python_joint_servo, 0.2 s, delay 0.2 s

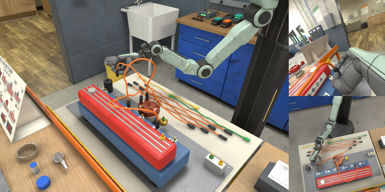R joints 7 35 89 6 -59 61, 877 -23 1022, 63 55 -55, 67 -74 3, 3, tips 22 39 128, 24 69 132, 8 54 75, -14 52 67. Torso joints 569. Base. Camera 982 1008 1618, -20 -78 -59, -97 25 -1
arm.servo_j([0.114, 0.604, 1.557, 0.108, -1.032, 1.071])
arm.gripper.move(0.003)
arm.move_thumb(0.022, 0.039, 0.128)
arm.move_index(0.024, 0.069, 0.132)
arm.move_middle(0.008, 0.054, 0.075)
arm.move_ring(-0.014, 0.052, 0.067)
torso.move(0.569)
base.move(0.000, 0.000, 0.000)

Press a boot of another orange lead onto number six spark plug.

arm.servo_j([0.050, 0.743, 1.253, 0.042, -0.854, 1.178])
arm.gripper.move(0.000)
arm.move_thumb(0.025, 0.058, 0.120)
arm.move_index(0.030, 0.048, 0.116)
arm.move_ring(-0.014, 0.051, 0.067)
